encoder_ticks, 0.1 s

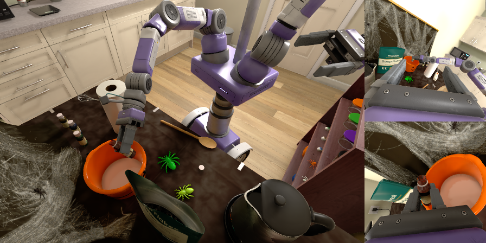R joints -12 73 20 61 142 0 37, 694 192 193, 63 63 -46, 30 -74 -60, 27. L joints 33 -23 -45 128 60 89 65, 219 380 442, 89 -45 -7, -42 -87 25, 94. Torso joints 193. Camera 710 524 646, -38 -53 -75, -82 57 1
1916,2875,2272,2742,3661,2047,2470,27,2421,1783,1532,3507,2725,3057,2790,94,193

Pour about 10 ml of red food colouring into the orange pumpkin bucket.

1904,2873,2255,2740,3676,2045,2486,17,2420,1787,1530,3507,2727,3057,2787,94,193
